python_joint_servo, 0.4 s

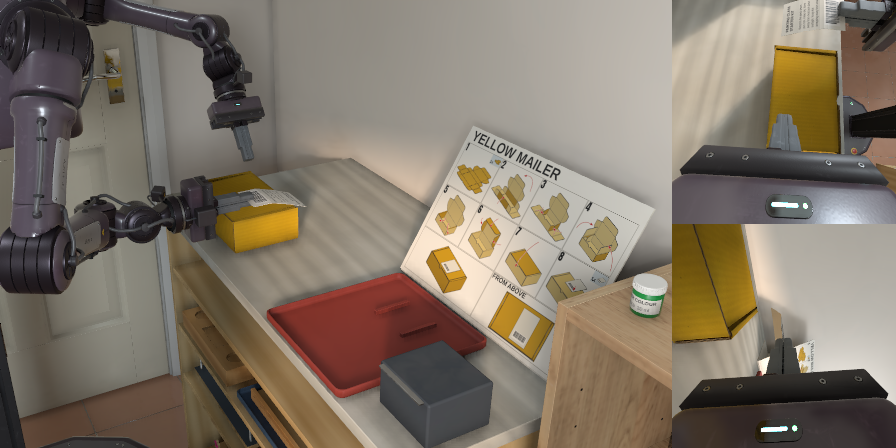R joints -20 29 -56 113 62 7 -79, 406 -120 126, 100 0 0, 0 -1 100, 0. L joints 74 48 -88 95 -56 13 46, 498 86 130, 0 -58 -82, -100 0 0, 0. Torso joints 814. Base. Camera -124 -1415 748, 44 79 -44, 87 -49 0
right.servo_j([-0.348, 0.514, -0.976, 1.968, 1.076, 0.125, -1.387])
right.gripper.move(0.000)
left.servo_j([1.296, 0.830, -1.537, 1.653, -0.974, 0.231, 0.811])
left.gripper.move(0.000)
torso.move(0.814)
base.move(0.000, 0.000, 0.000)

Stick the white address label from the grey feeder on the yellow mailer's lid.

right.servo_j([-0.268, 0.208, -1.087, 1.744, 1.101, 0.195, -1.514])
right.gripper.move(0.003)
left.servo_j([1.296, 0.831, -1.537, 1.655, -0.974, 0.231, 0.812])
left.gripper.move(0.004)
